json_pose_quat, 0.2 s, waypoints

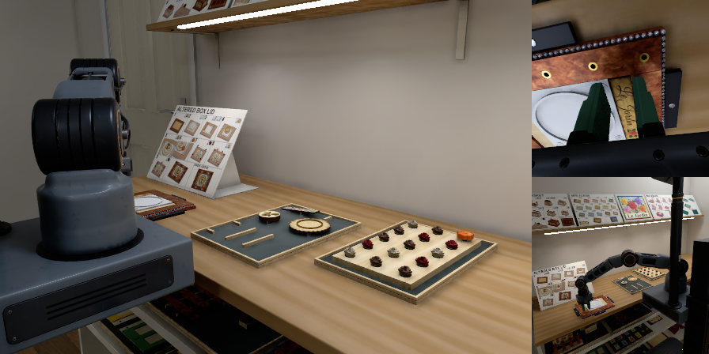R 343 547 844, -3 0 -100, 2 100 0, 26. Base. Camera -180 -663 1165, 66 71 -22, 73 -68 -1
{"arm": {"position": [0.343, 0.547, 0.844], "rotation": [0.014, -0.008, -1.000, 0.000], "gripper": 0.026}, "base": [0.000, 0.000, 0.000]}

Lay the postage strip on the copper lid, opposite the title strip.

{"arm": {"position": [0.358, 0.526, 0.859], "rotation": [0.014, -0.047, -0.999, -0.001], "gripper": 0.029}}
